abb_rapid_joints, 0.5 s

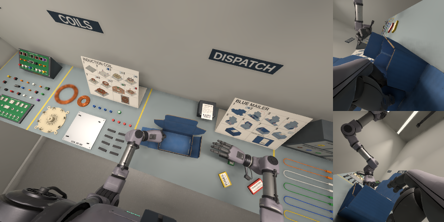R joints -1 31 71 115 -90 -106, 343 -258 994, 9 71 -70, 11 69 72, 96, tips 15 -12 123, 26 106 124, 5 106 125, -16 106 122, -39 99 105. L joints -13 -3 94 55 -63 -117, 359 97 897, 47 -21 -86, 1 97 -23, 0, tips 14 -43 123, 21 -54 126, 5 -55 125, -12 -43 56, -28 -40 51. Torso joints 700. Base. Camera 214 16 1788, 35 10 -93, 28 -96 0
T_ROB_R: MoveAbsJ [-0.8,31.0,71.3,115.1,-89.7,-106.2], vmax, fine, tool0;
T_ROB_R: g_MoveTo 96.0;
T_ROB_R: Set_thumb [14.8,-11.9,123.0];
T_ROB_R: Set_index [25.9,105.6,124.3];
T_ROB_R: Set_middle [5.0,106.0,125.1];
T_ROB_R: Set_ring [-16.1,106.4,121.9];
T_ROB_R: Set_little [-39.0,98.9,104.8];
T_ROB_L: MoveAbsJ [-13.1,-2.6,93.6,54.8,-63.2,-117.0], vmax, fine, tool0;
T_ROB_L: g_MoveTo 0.0;
T_ROB_L: Set_thumb [13.9,-42.7,123.3];
T_ROB_L: Set_index [21.1,-54.4,125.5];
T_ROB_L: Set_middle [5.0,-54.5,124.7];
T_ROB_L: Set_ring [-11.8,-43.1,56.1];
T_ROB_L: Set_little [-27.7,-40.2,50.8];
Set_torso [700.5];
Set_base [0.0,0.0,0.0];

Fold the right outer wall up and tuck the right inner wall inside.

T_ROB_R: MoveAbsJ [2.3,28.3,63.3,111.9,-92.2,-110.9], vmax, fine, tool0;
T_ROB_R: g_MoveTo 71.4;
T_ROB_R: Set_thumb [14.9,3.3,124.3];
T_ROB_R: Set_index [25.0,91.4,125.6];
T_ROB_R: Set_middle [5.0,88.5,125.0];
T_ROB_R: Set_ring [-14.6,89.4,121.9];
T_ROB_R: Set_little [-36.7,90.0,108.6];
T_ROB_L: MoveAbsJ [-13.1,-2.6,93.4,54.9,-63.2,-117.0], vmax, fine, tool0;
T_ROB_L: Set_thumb [18.2,-70.9,109.1];
T_ROB_L: Set_index [20.0,-37.4,117.9];
T_ROB_L: Set_middle [5.0,-37.6,114.7];
T_ROB_L: Set_ring [-11.7,-43.2,56.1];
T_ROB_L: Set_little [-27.5,-40.2,50.7];
